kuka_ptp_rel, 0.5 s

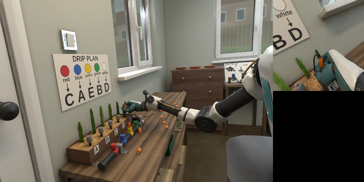R joints 48 23 68 54 -30 33, 773 -350 107, 67 65 -36, 74 -64 22, 0, tips 22 42 103, 20 51 105, 7 45 63, -10 43 56, -22 41 51. Torso joints 188. Base. Camera 207 464 409, 47 -86 -18, -88 -47 -8

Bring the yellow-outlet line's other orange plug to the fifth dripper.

PTP_REL {A1 0.04, A2 0.00, A3 -0.11, A4 0.16, A5 0.04, A6 -0.15}
SET_thumb({thumb_x 1.0, thumb_y 5.3, thumb_z -3.0})
SET_index({index_x 0.1, index_y -4.1, index_z -1.6})
